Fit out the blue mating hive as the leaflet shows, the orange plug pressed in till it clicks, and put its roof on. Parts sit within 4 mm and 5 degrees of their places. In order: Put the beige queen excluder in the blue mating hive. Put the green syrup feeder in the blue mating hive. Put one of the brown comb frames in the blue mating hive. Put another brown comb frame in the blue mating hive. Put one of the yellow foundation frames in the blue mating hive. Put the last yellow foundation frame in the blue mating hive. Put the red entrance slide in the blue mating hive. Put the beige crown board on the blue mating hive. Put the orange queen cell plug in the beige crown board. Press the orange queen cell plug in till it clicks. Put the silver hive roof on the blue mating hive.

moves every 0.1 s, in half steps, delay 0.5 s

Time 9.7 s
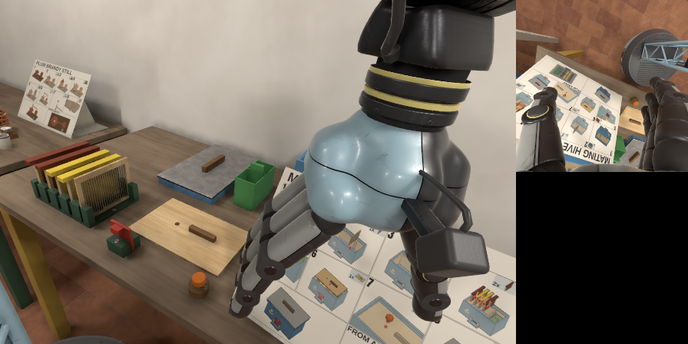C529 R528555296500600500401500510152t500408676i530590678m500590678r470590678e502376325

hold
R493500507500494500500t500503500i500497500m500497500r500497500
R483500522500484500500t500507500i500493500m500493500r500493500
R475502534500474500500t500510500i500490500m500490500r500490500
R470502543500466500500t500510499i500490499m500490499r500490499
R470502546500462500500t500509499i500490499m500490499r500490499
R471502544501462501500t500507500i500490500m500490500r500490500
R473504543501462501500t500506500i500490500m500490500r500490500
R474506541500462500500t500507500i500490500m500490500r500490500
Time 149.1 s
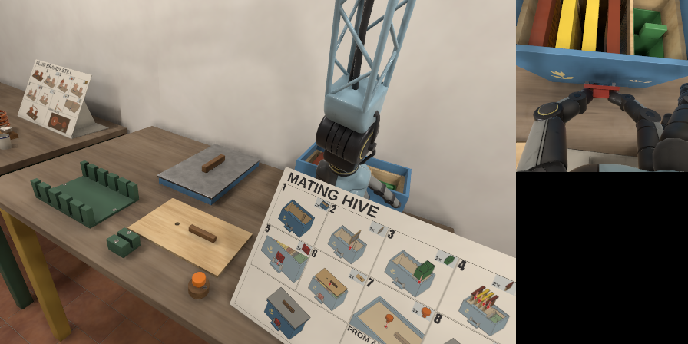C529 R567596398531582549588495453023t500473676i530626655m500519675r470623658e511439318

R505508510508498497500e505530480
R505506510505498497500e503526484
R503506508
R503506508
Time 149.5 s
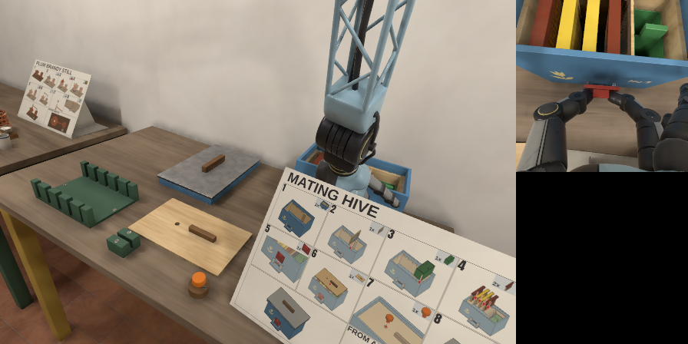C529 R567597399531580551589495454023t500473676i530626655m500519675r470623658e512442316

R503506508
hold
hold
R499500501r500503497
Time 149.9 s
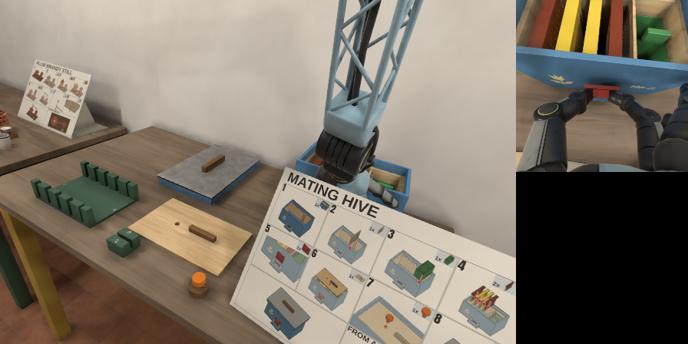C529 R568598401532577555589496455023t500473676i530626655m500519675r470623658e512446313

Ri500498503
Ri500495505r500503497
R499506501r500504496
R499510501
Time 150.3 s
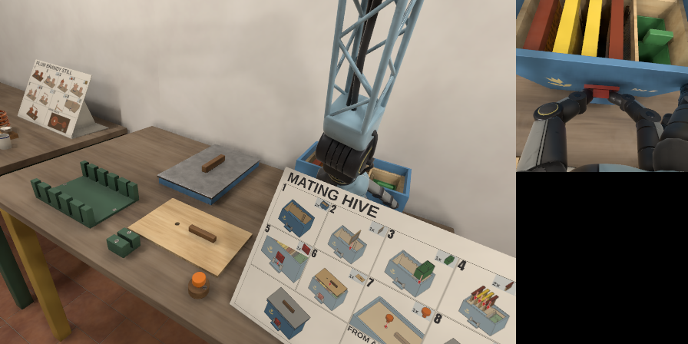C529 R569599402532577555589496455023t500473676i530626655m500519675r470623658e512448313

R496510504i500498502
R496506504
R493504505
R493504505500498503500
R497504503503498508500
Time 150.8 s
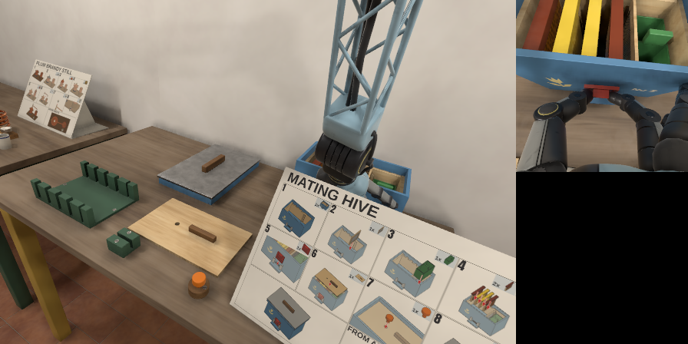C529 R569600402532577555589496454023t500473676i530624657m500519675r470624657e512449314

R503506500505498512500
R506506500504500514500
R507506501501502514500
R506508502498504511500
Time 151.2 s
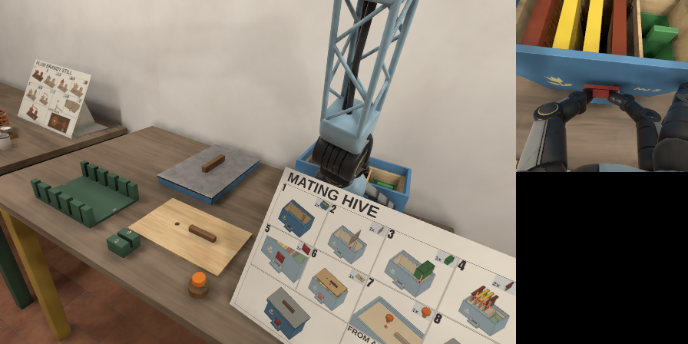C529 R568601402532577555589495454023t500473676i530625657m500519675r470625657e512449315

R504510504495506509500
Ri500505495
R500508503497502503500
Ri500505495
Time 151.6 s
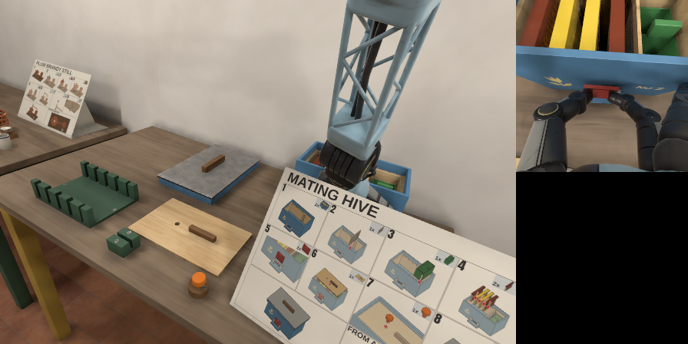C529 R569602402527578556588503453023t500473676i530624658m500519675r470625657e513457303

Ri500505494
hold
R501510501497504503500i500504496
R501512501495506506500
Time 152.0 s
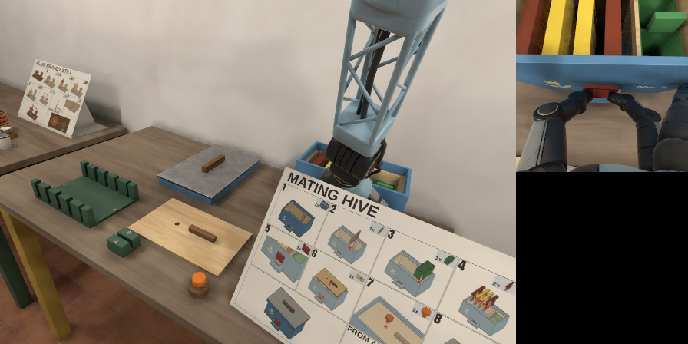C529 R569603402524581553587506451023t500473676i530627655m500519675r470625657e513458304

R501516501
R500520500496504502500
R500522500496504502500
R500522500
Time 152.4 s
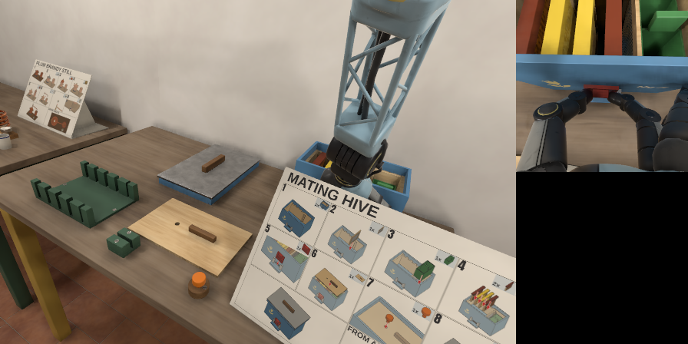C529 R569604402524582552587506451023t500472676i530628653m500519675r470625657e512458304

R500522500499504501500
R501522499
hold
R499510499
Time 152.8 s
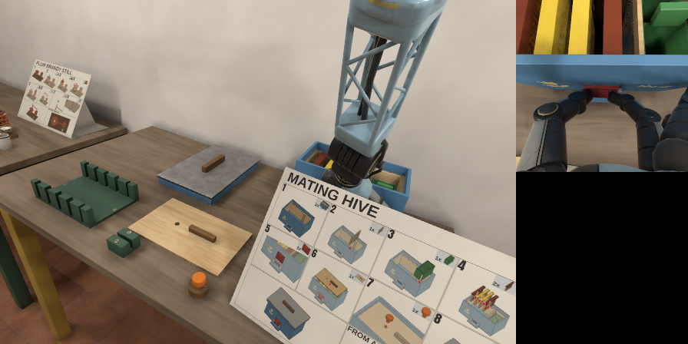C529 R570606403523584550587506450023t500472676i530632650m500519675r470625657e512460307

hold
hold
R500506500499504501500t500490500i500495505m500507499
Rt500484499
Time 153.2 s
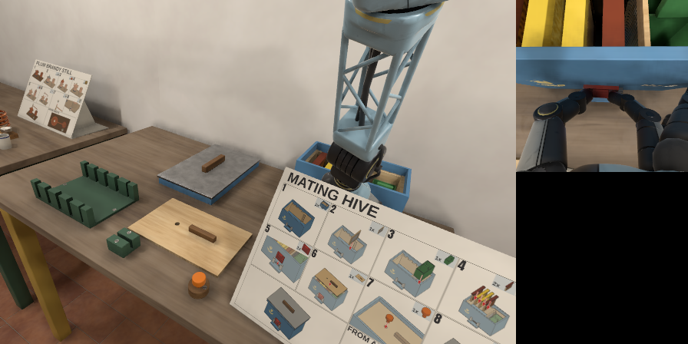C529 R570609403522584549586507450023t500472676i530632650m500519675r470625657e511464307

Rt500484499m500507498
Rt500491500i500503496m500508499
Rt500503500i500505495m500509500
Rt500507501m500507502
Rt500507501i500505494m500503502
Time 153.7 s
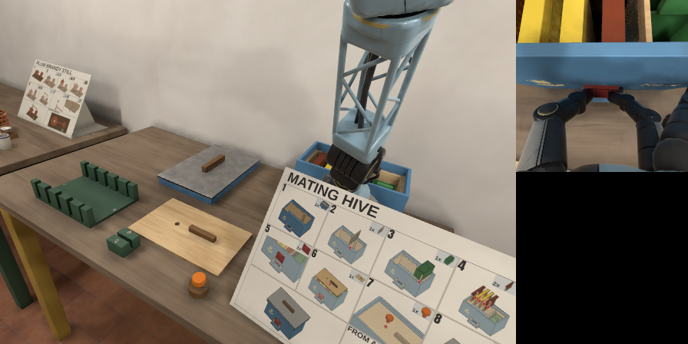C529 R570610403522584549586507449027t500470676i530629653m500520674r470625656e511464307

Ri500502497
Rt500503500i500499500m500499502
Rt500504499i500501499
Rt500505499i500506494
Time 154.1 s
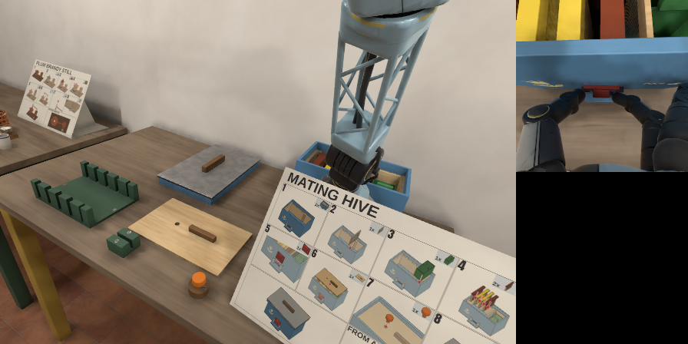C529 R570610403522584549585507448047t500461676i530627655m500531673r470625656e511463309

Ri500505495m500499500
R499498499t500501500i500505494m500499501
R495482490t500498500i500499501
R489464482i500497503
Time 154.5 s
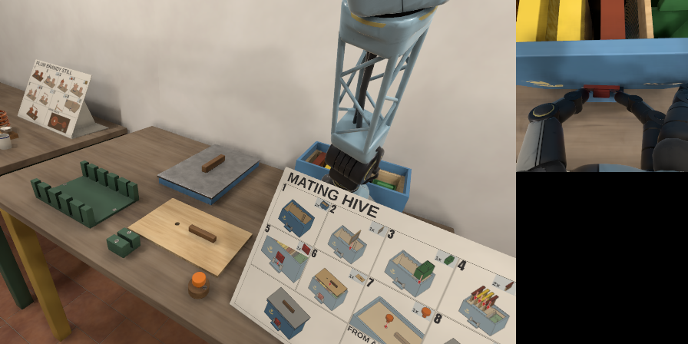C529 R570610403523584549585507448043t500466676i530625656m500532676r470625656e511463309

R482448481
R476444484i500497503m500500501
R478444491r500502498
R479450497
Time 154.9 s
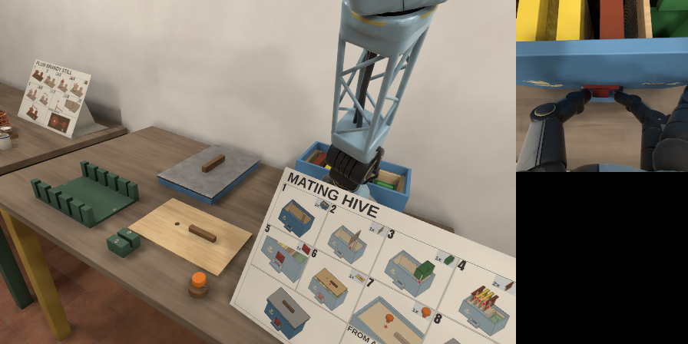C529 R570610402523584548585507448039t500469676i530630651m500531677r470625656e511461308

R486468498
hold
hold
hold
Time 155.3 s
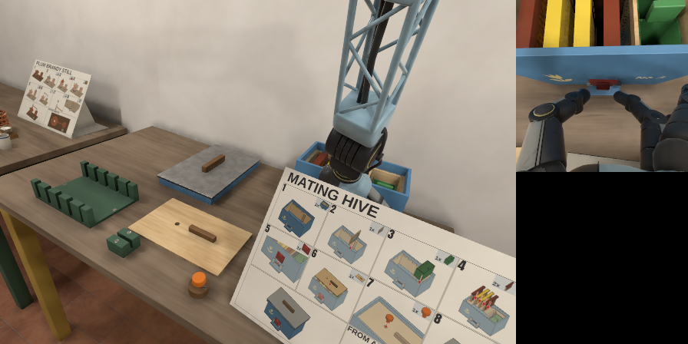C529 R565597399523584549585507448041t500467676i530627655m500531678r470625656e513444309

hold
Rt500492503i500495504m500508502r500497502
Rt500472506i500484512m500521504r500487510
Rt500454504i500480515m500542504r500477516
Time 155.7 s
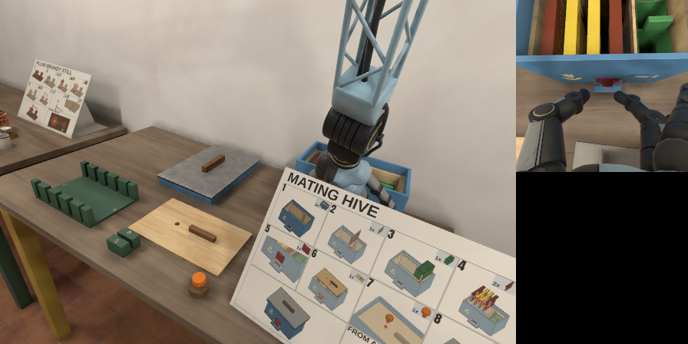C529 R564593398523584549585507448041t500467676i530626655m500531678r470625656e513439310

Rt500450497i500479513m500542500r500474515
Ri500479511m500532496r500483508
Rt500483496i500484508m500518496
Rt500492498m500512497r500497500
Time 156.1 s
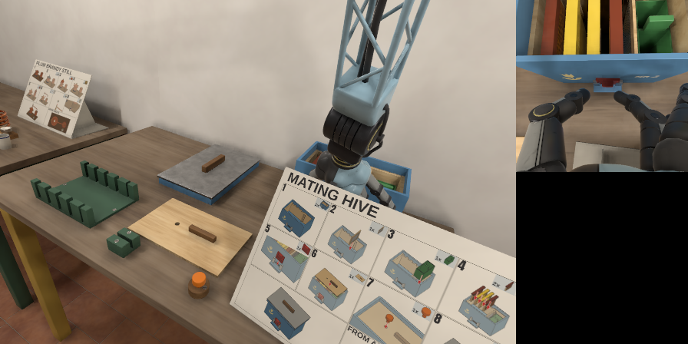C529 R564593398522584549585507448050t500463677i530623658m500535679r470622660e513439310

Rt500495498r500501498
R497494500t500499499i500496501m500500499r500499499
R484474499497492497500t500504499i500494500m500494499r500496499
R469450496493482493500t500508499i500491500m500491500r500492500
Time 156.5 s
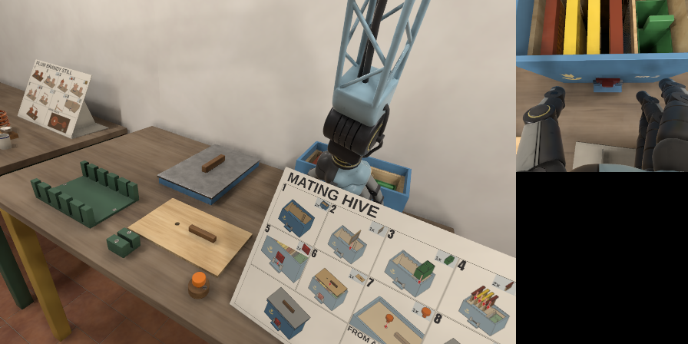C529 R564593398522584549585507449149t500411677i530594676m500584680r470590680e513440310

R453434493490472491500t500510499i500491500m500491500r500491500
R442432493487468491500t500510499i500490500m500490500r500490500
R437440492484466491500t500509500i500490500m500490500r500490500
R434450492484466491500t500507500i500490500m500490500r500490500
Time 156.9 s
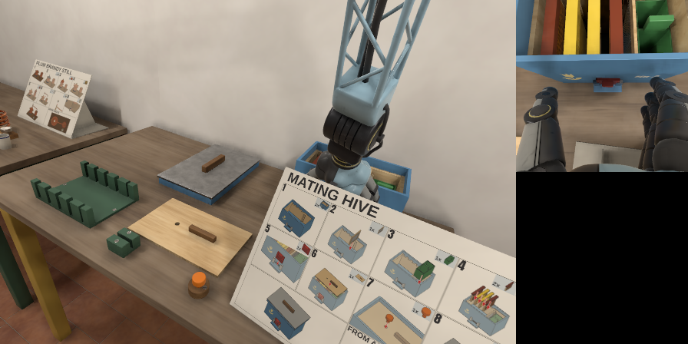C529 R562591398522585548587506450152t500410677i530587678m500586678r470588678e513437310

R430464491484466491500t500506500i500490500m500490500r500490500
R429474490484466494500t500506500i500489500m500489500r500489500
R430486491484466494500t500507500i500489500m500489500r500489500e470452551
R430496491484466494500t500508500i500489500m500489500r500489500e467460561
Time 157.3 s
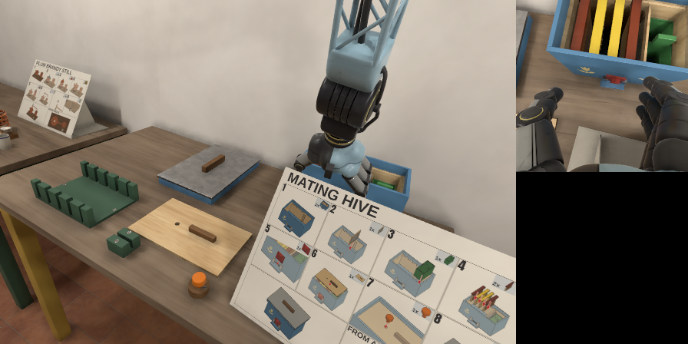C529 R551578396518587545595495470128t500422676i530574678m500573678r470575678e510417316

R427506494483466495500t500509500i500489500m500489500r500489500e467472564
R430512491481466494500t500509500i500489500m500489500r500489500e467482564
R436518491484466494500t500510500i500489500m500489500r500489500e466488566
R437524492484466494500t500510500i500489500m500489500r500489500e464500570
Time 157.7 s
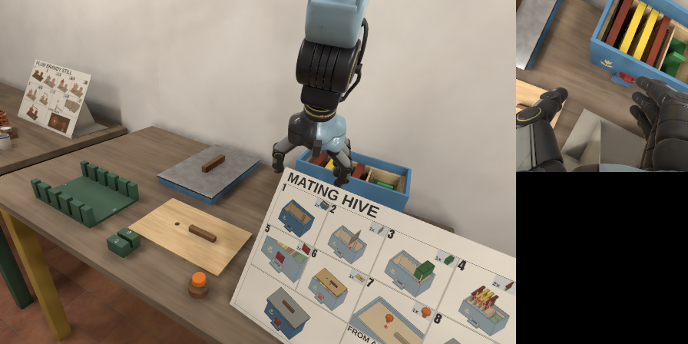C529 R536572394514591540599487495108t500429676i530561678m500560678r470562678e503403326

R436530494484466494500t500510500i500488500m500488500r500488500e462506573
R437534492483466495500t500510500i500488500m500488500r500488500e459514576
R442538493484466497500t500510500i500489500m500489500r500488500e456520579
R444542493486466495500t500511500i500495500m500495500r500495500e454526579
